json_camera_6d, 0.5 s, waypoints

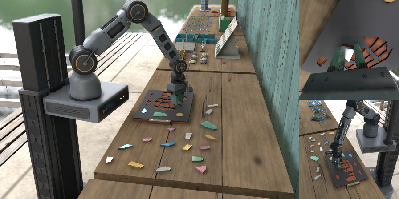R 141 7 1677, 2 92 38, -76 26 -60, 27. Base. Camera 1506, -2 -92 -38
{"arm": {"position": [0.141, 0.007, 1.677], "rotation": [0.651, 0.279, -0.706, -0.759, 0.258, -0.598], "gripper": 0.027}, "base": [0.000, 0.000, 0.000]}

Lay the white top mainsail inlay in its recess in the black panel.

{"arm": {"position": [0.141, 0.014, 1.681], "rotation": [0.651, 0.279, -0.706, -0.759, 0.259, -0.598], "gripper": 0.021}, "base": [0.000, 0.000, 0.000]}
